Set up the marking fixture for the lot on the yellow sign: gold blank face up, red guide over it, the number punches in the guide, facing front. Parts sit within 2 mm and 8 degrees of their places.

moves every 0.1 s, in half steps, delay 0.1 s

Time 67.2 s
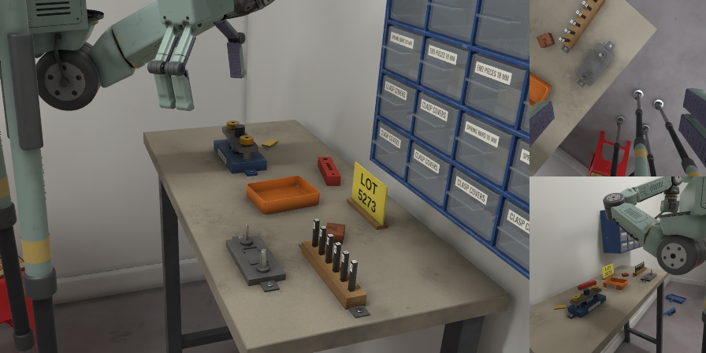C524 R481549436513599503448509415120e491522516

hold
B496499500
B486496500
B471492500
B457489500
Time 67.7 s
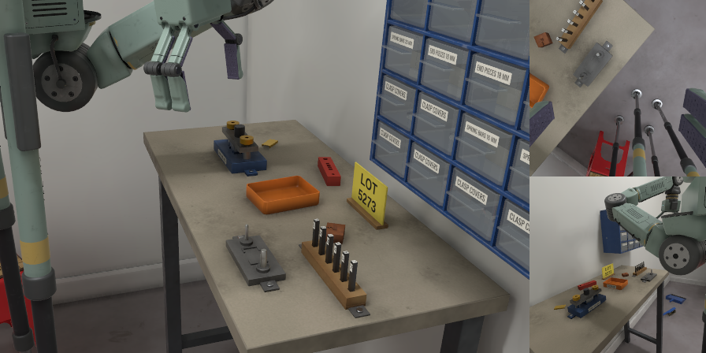C524 R480549434513599503448509415120e490522515

B448486500
B442484500
B439483500
B441484500
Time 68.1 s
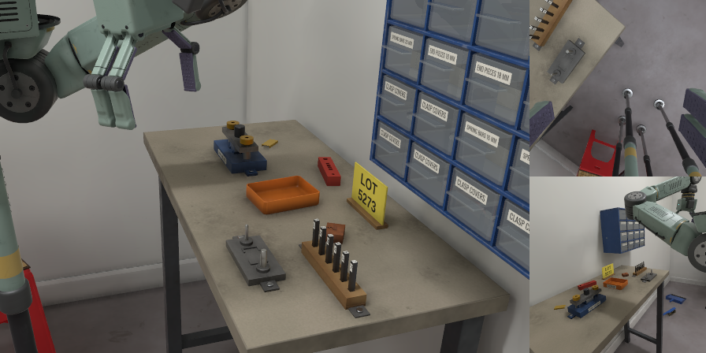C524 R464549412513599503448509415120e474522492

B449487500
B459489500
B472493500
B487497500
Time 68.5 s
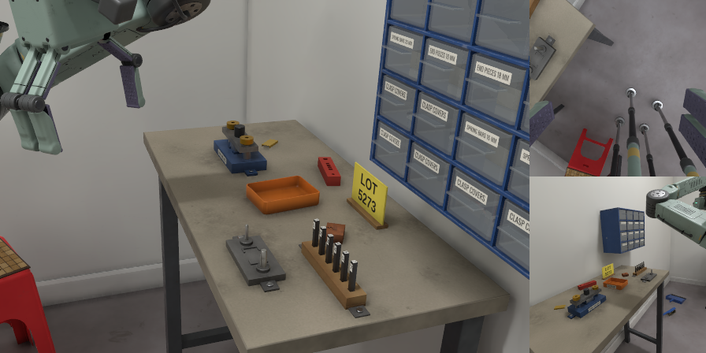C524 R452549396513599503448510415120e462522477

hold
hold
hold
hold
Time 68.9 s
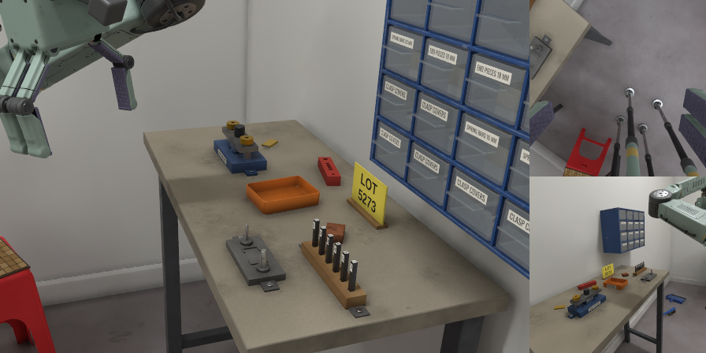C524 R452549397513599503448509415120e462522477

hold
hold
R508506529498506499497
R516510558497512497493
R526514587493518495500e501524603
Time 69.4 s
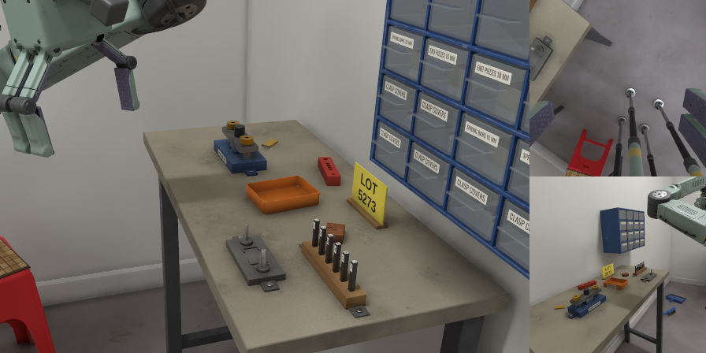C524 R454550402514599501445509417115e463524483

R529518597494522493494e488522624
R531520604495524490500e472518633
R531520608496524488494e459518634
R531518608499522487500e444514633
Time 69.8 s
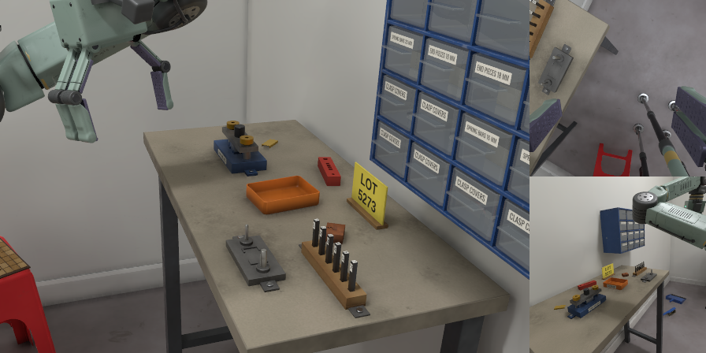C524 R460554423521598494433510427106e458528510

R533520609501522487494e436518627
R532522607505522487500e427520617
R532522607508522486494e420522606
R532522607509522487500e411518598
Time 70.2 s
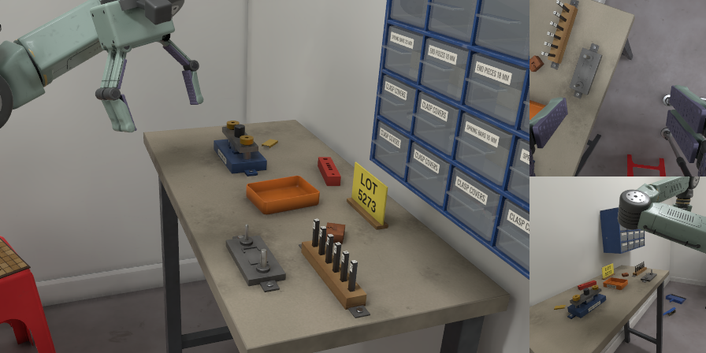C524 R466558443528596492424517437100e447531530

R530520606510522485494e413528586
R530522606514522486500e408524578
R532524607516520487495e410528566
R533524609519520490500e405518558
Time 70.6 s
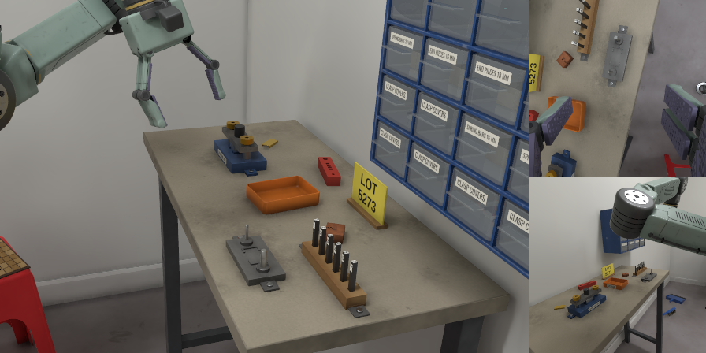C524 R473563468538593495417531454088e423538552

R531524608520520493495e415526549
R529524608521520495500
R529526608522520500494
R530526606520520503500e445522521
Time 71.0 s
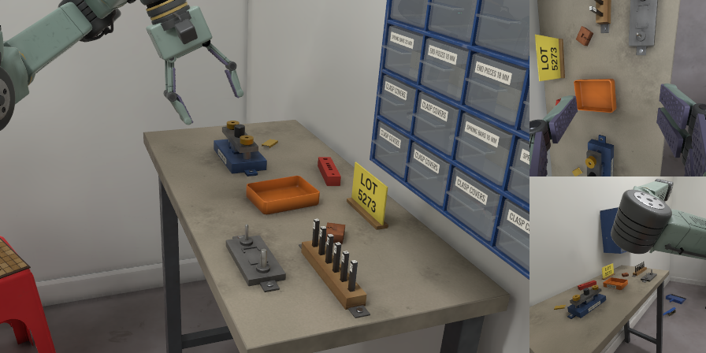C524 R478568488541591501413539469083e411543559

R532526607519520507494e440500516
R529526608518518509500
R528526605515518510495
R530528606514520514500
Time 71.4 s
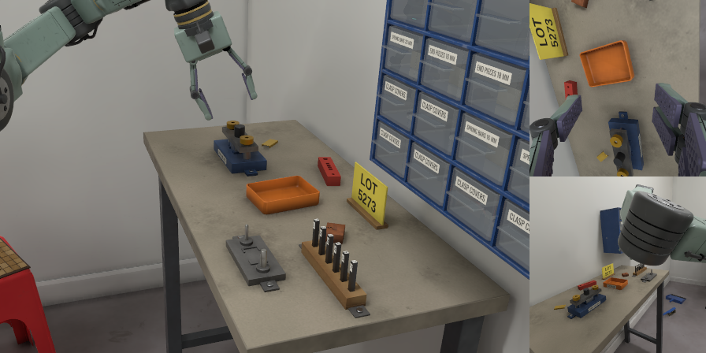C524 R484573511536593507408537487074e400547563

R530528606511522517494
R530528606508522518500
R530530606508520518494
R530532606506522517500
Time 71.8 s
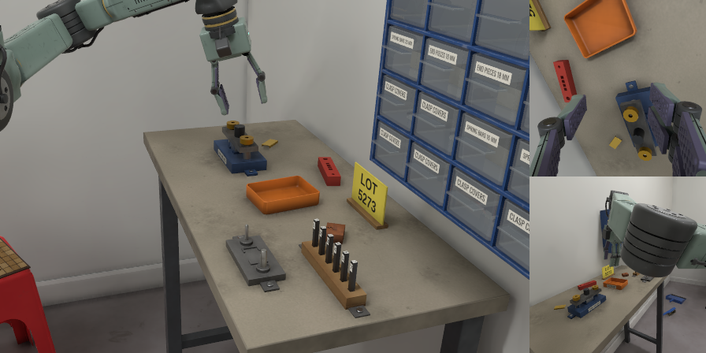C524 R491580536524597508403524506062e398551564

R529530601505522515495
R529530603502522516500
R531532604501522515495
R531532602498522516500
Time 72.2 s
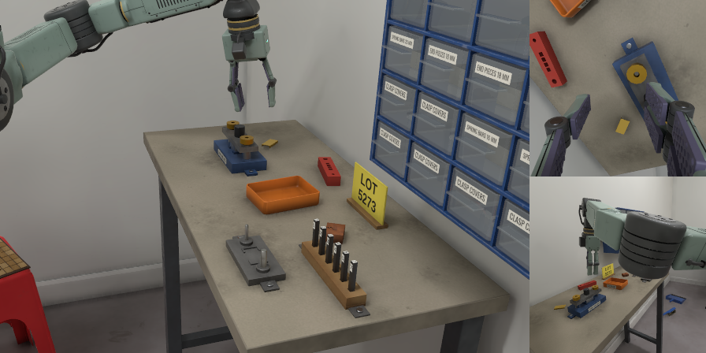C524 R497587558514599506403512522054e402553563

R531534602498524516494
R531538598496524516500
R529546591494524515494
R523560573496524511500
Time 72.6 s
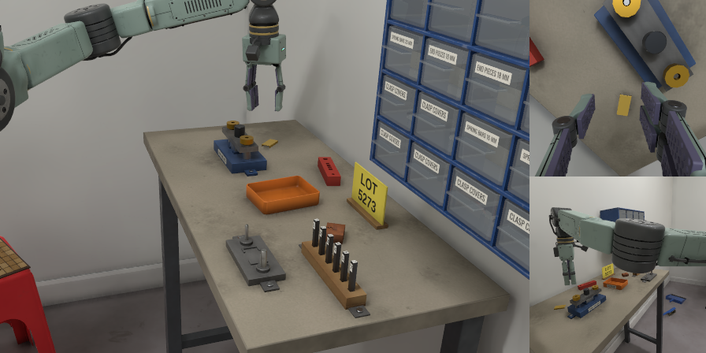C524 R501594577504600501407503536047e411554561

R517568550500522504500
R512560524502514501500
R508544507
R505524498
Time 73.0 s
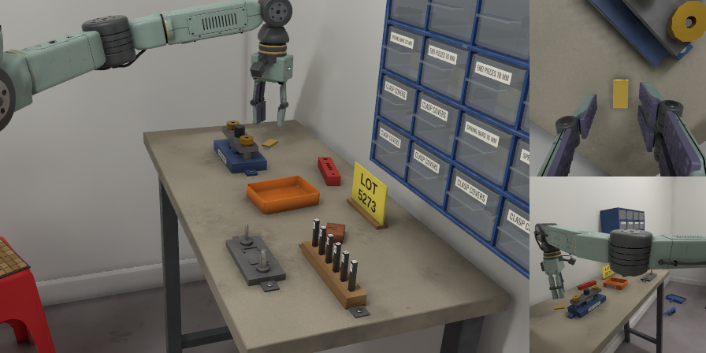C524 R504606586500600499412500547044e419558558

hold
hold
R501498498
R500502500500500500494
R499518508
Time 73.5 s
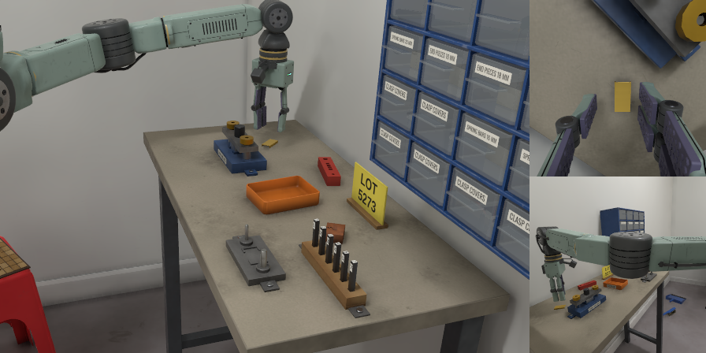C524 R504609586500600500412500547043e419560558

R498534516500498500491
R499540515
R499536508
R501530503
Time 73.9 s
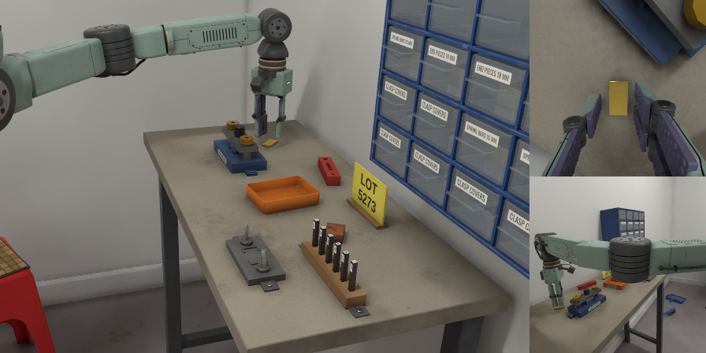C524 R504615589500600500411500546034e419562558

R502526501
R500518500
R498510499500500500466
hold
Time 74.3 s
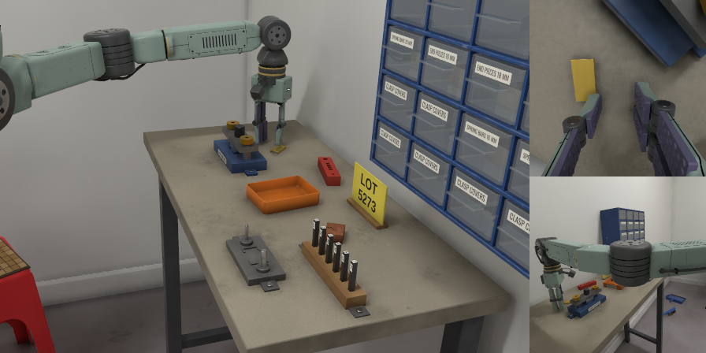C524 R504618589501600500411501546034e419565559

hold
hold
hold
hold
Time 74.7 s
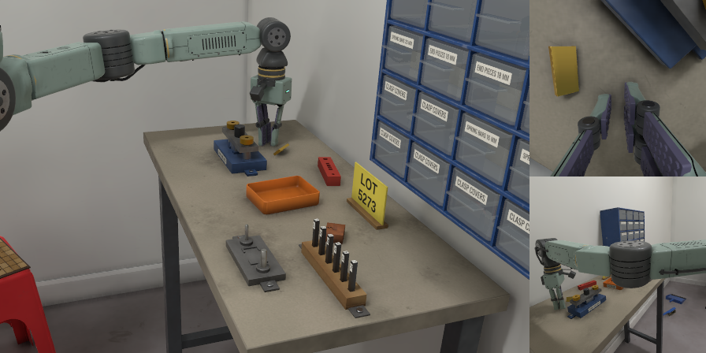C524 R504620589500600499411501546009e419565559

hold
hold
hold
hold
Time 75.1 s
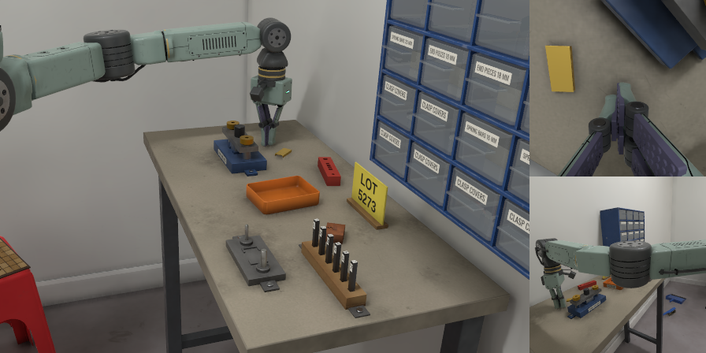C524 R504619589500600500411500546000e419565559

R501486498500500500510
R503472497500500500519
R509464487500502500500
R515466473500502500529e508494495
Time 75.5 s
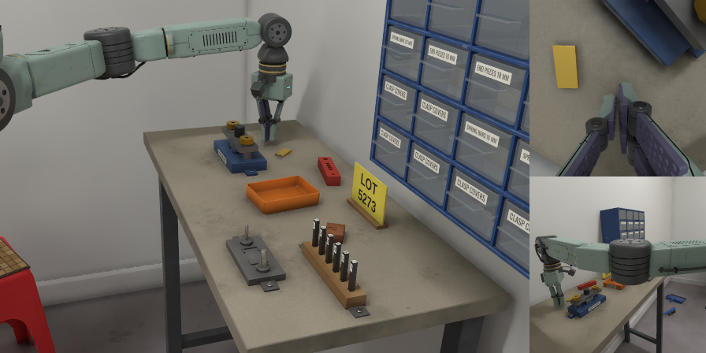C524 R504616588500600500411500546006e419564559

R521472461e511492494
R524480456500502500522e516490493
R524484456e514492492
R522488459500500500508
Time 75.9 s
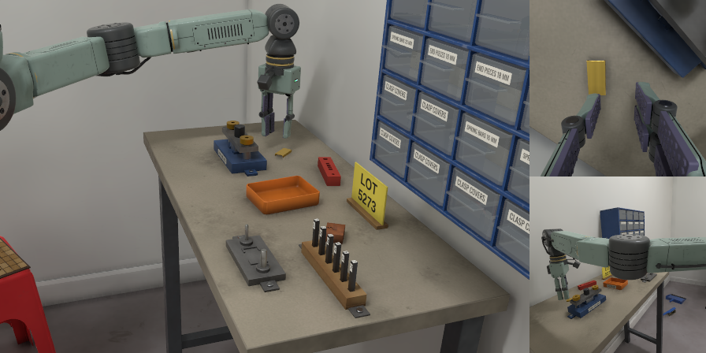C524 R509610579500600500412500548040e422561557

R518492470500500500500
R512494481
R504496489
hold
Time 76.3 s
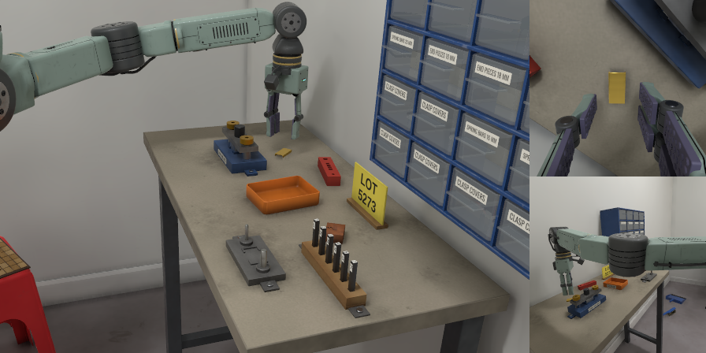C524 R512609575500600500412500548044e424561556

R500500500
hold
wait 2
R498520499500500500494
R498540499500500500491
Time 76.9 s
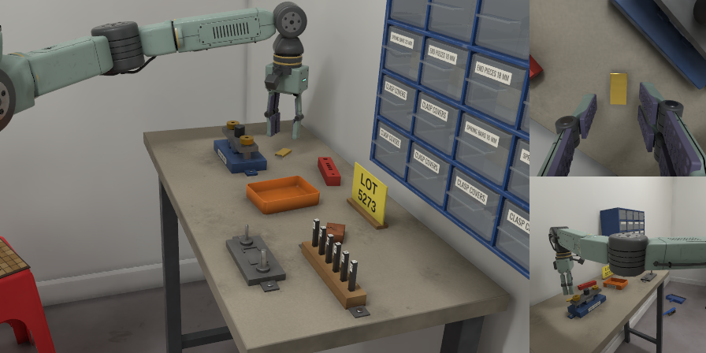C524 R512609574500600500412500548044e424561556

R498546499
R501536498500500500493
R498528499
R500524500
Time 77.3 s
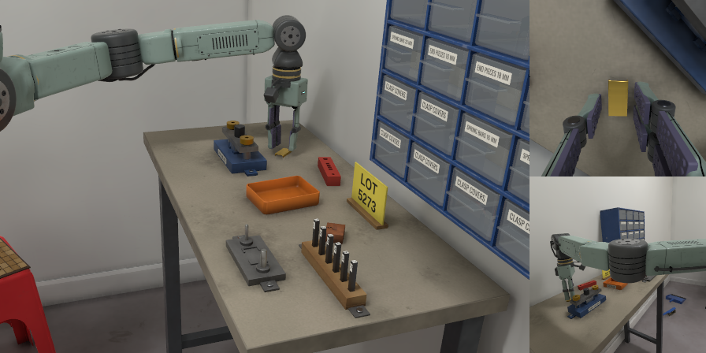C524 R512616574500600500412500548033e424564557

R500516500
hold
R500502500500500500490
R500502500500500500467
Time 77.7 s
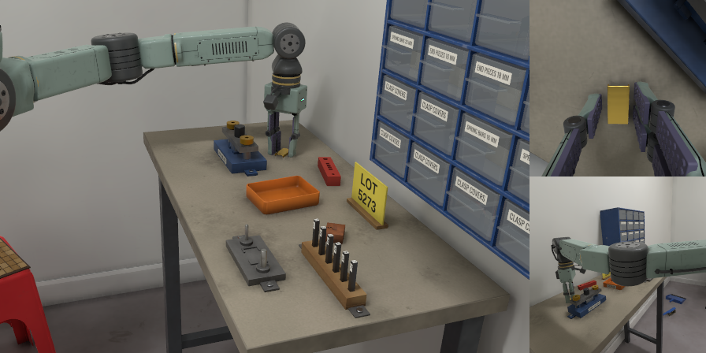C524 R512619574500600500412500548033e423566557

hold
hold
hold
hold
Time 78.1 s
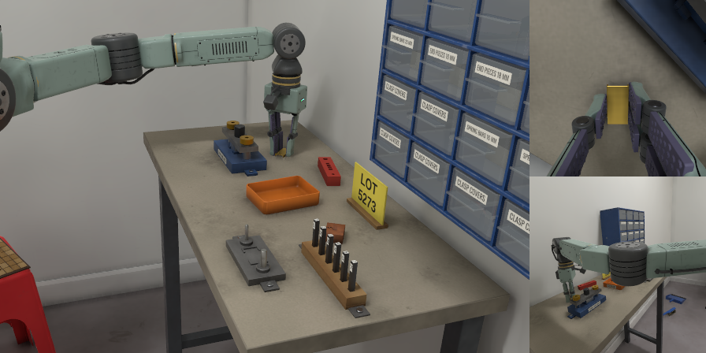C524 R512620574500600500412500548022e423566557

hold
hold
R501472498501498498500
R499442491501494496500
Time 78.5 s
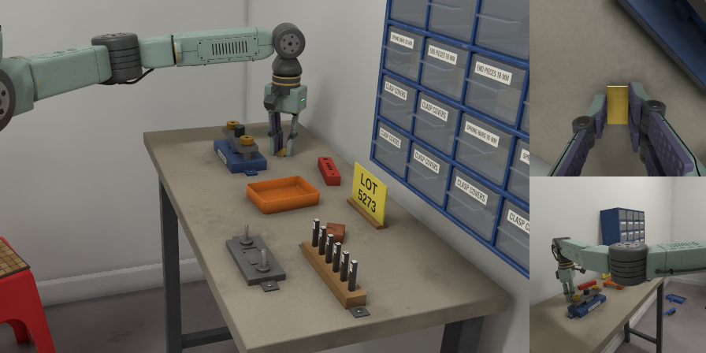C524 R512619574500600500412500548021e423565557

R495422464506486490500
R491428434510478485500
R491450419510476480500e452492520
R492470420509480476500e457506518
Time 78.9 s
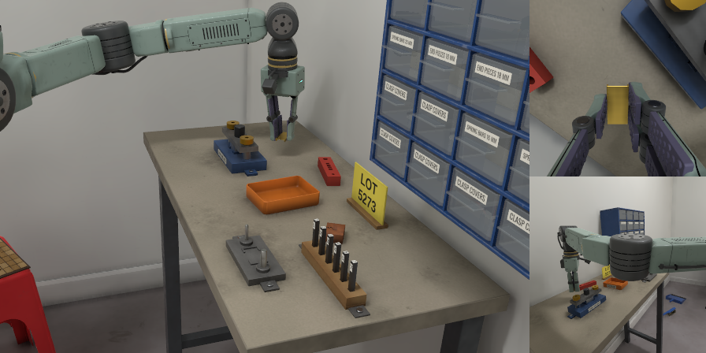C524 R511605565508599507408505538021e415560560

R494486431511484472500
R496490445512488468500
R496494443512490464500
R496494434510490463500
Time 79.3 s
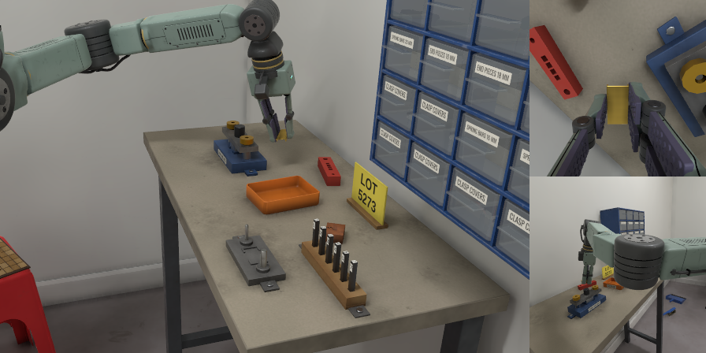C524 R510601551528594517407522529021e406562563

R492494415503488465500
R490496399495486468500
R488498388489486474500e508532497
R486500385483486483500
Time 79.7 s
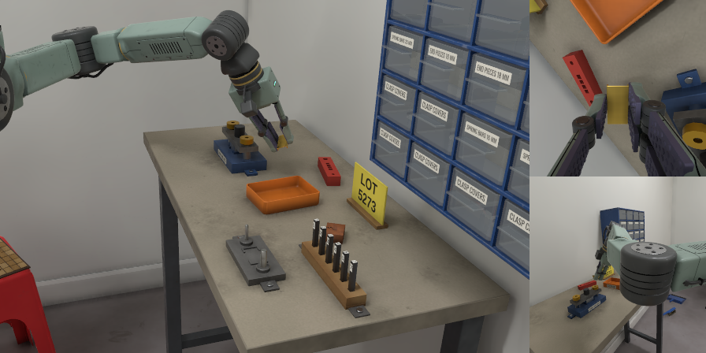C524 R508600533548585522413544521021e402567564

R487500384477486493500
R485502383473486503500
R486500385472486511500
R485500385474484518500
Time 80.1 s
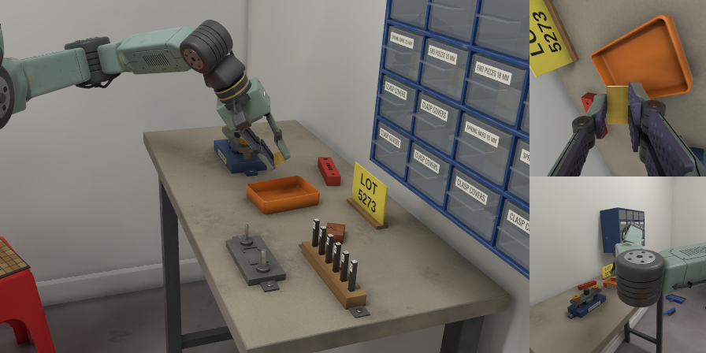C524 R505600511551585515414550506021e410570562

R484502391475484525500
R485502395478484528500
R485500400481484531500e585472451
R486500402487486534500e581454446
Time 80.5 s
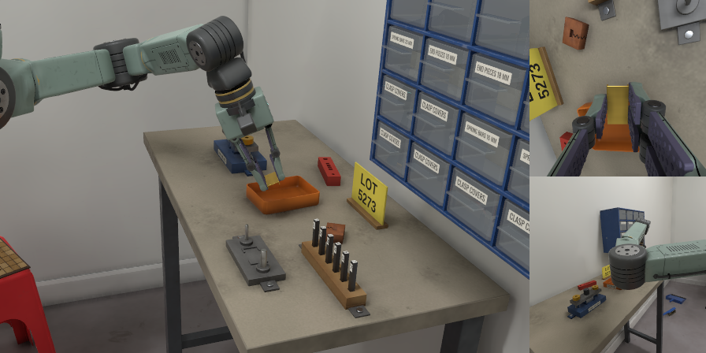C524 R502601488535593504407536487021e428568554

R484500402491484535500e576442442
R486500404493484534500e573442434
R486502413497484531500e563462436
R490506432500486523500e552484443
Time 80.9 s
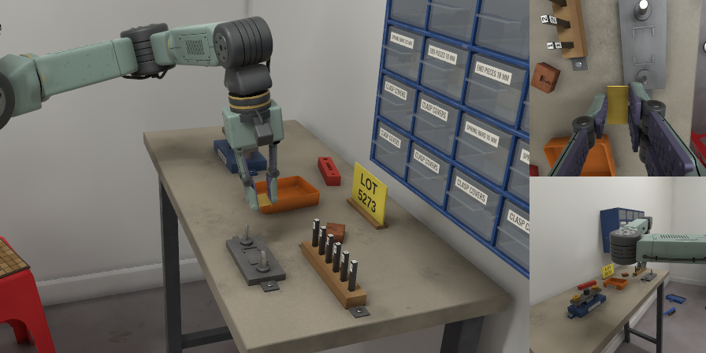C524 R499601467511599500404511475021e444557542

R493514452499490513500e534502462
R496520473499492504500
R498516489
hold
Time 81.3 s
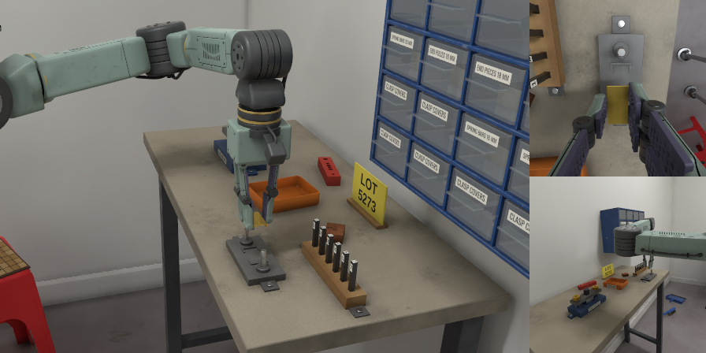C524 R497603456500600500406500467021e452556533

hold
hold
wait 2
R501500503
hold
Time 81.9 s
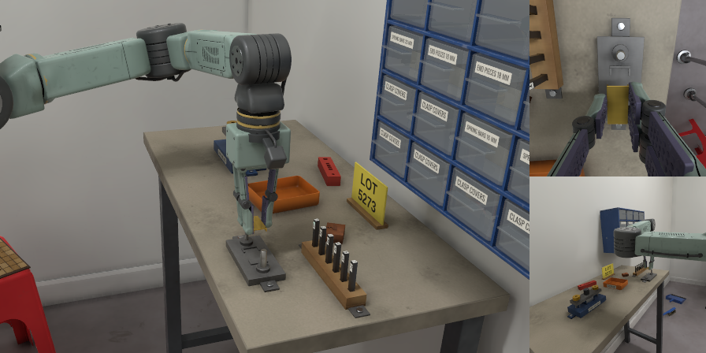C524 R497604456500600500406500466021e452557533

hold
hold
R500522494502500507500
R499546487502502511500
R498556489503502514500
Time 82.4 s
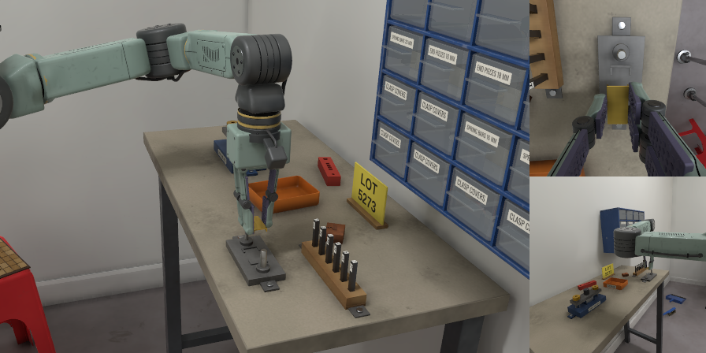C524 R497605456499600500406499466021e452557533

R498546495503500510500
R498530499500500504500
R501518498
R503508497
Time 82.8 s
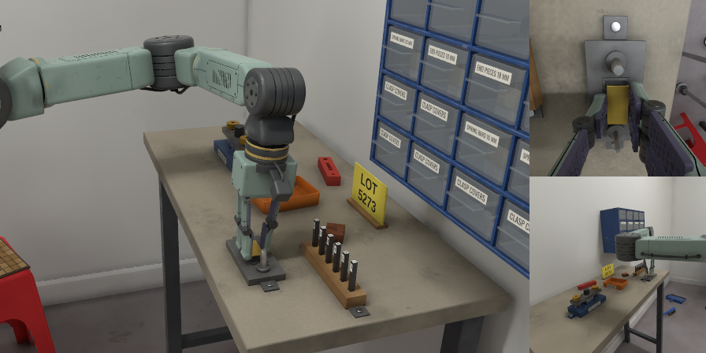C524 R497616455491600502406492467021e455562530

R502502494
R501502496496500499500
R500502500493500497500
R504502501493500497500
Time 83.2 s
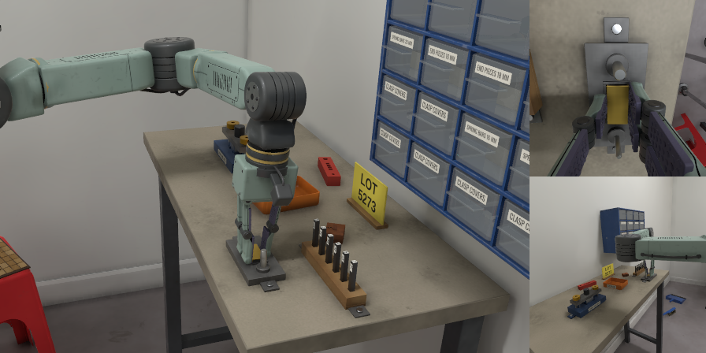C524 R497616454492600501406492467021e455563530

R506502502
hold
hold
R504502500500500500510
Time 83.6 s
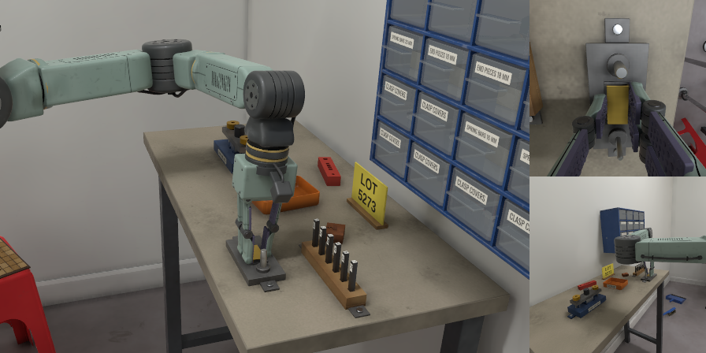C524 R498616454492600498406492467021e454564532

hold
hold
hold
R502500501
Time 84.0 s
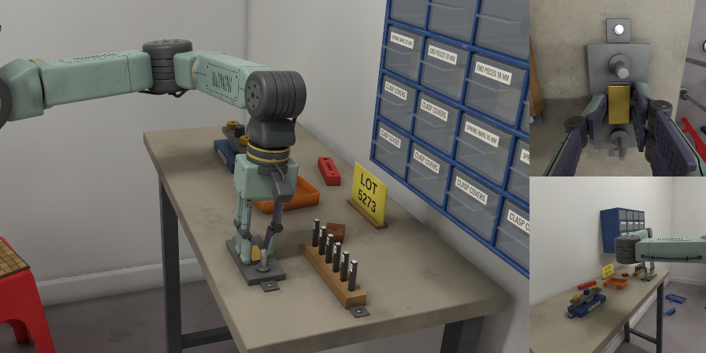C524 R498616454492600498406492467030e454564531

hold
hold
R500472500
R500444500498498499500
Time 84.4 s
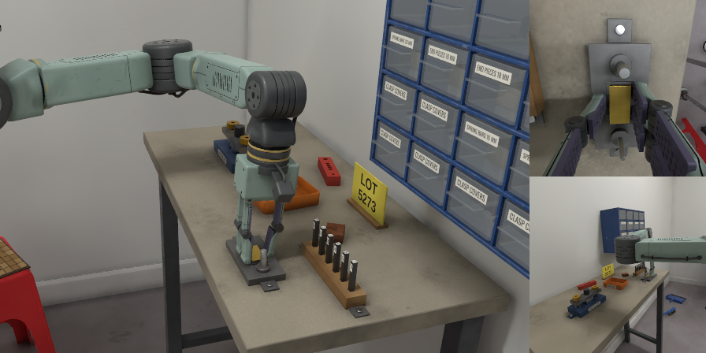C524 R498616455492600498406492467031e454563531

R502438507497486497500
R502448516496474494500
R505466526495468492500
R506474530492468486503e469502535
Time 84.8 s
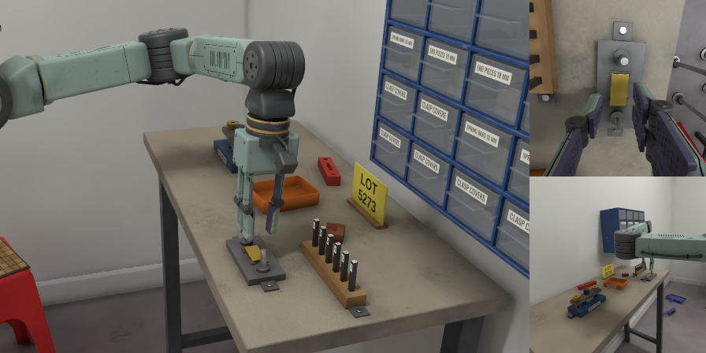C524 R499604457496600495410494456031e451557535

R507482533491468484500e463508541
R508482535491468479500
R507484537493468480500
R507484537492468482500
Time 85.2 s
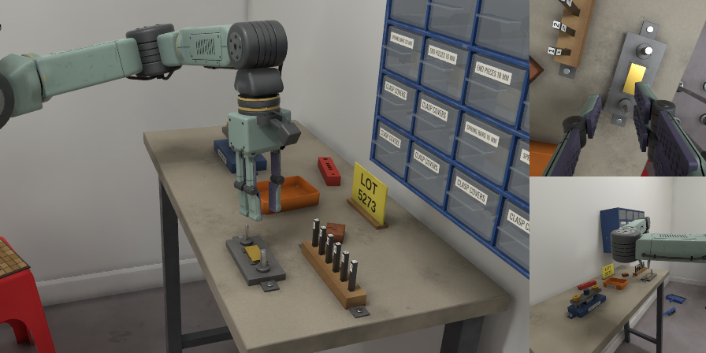C524 R500600464511599489423502436034e442558544

R509486538492466482500
R510488540492466482500
R512490541491466484500
R514492542491466484503
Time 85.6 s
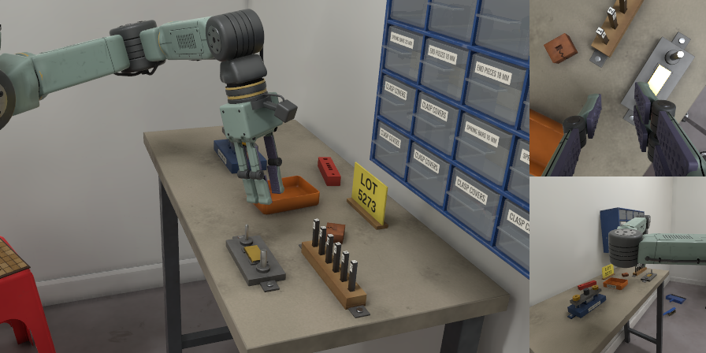C524 R502597471525596488439506421034e435559550

R515492540492466482500
R515494540492468482500
R515494540492468482500
R516496543490468481500
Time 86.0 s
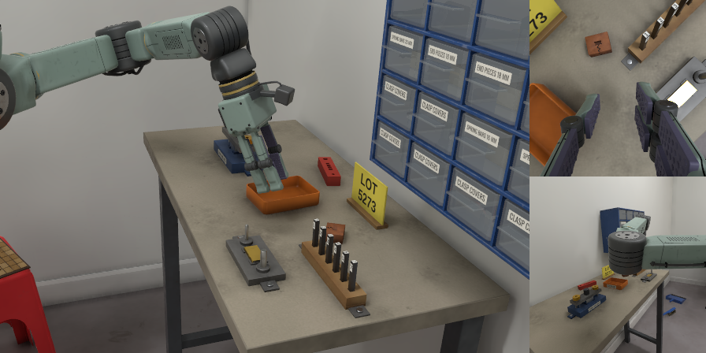C524 R505596480541591491463507407037e425561556

R516496543490466481500
R516498541492466482500
R518498541493466484500
R519498544491466484503
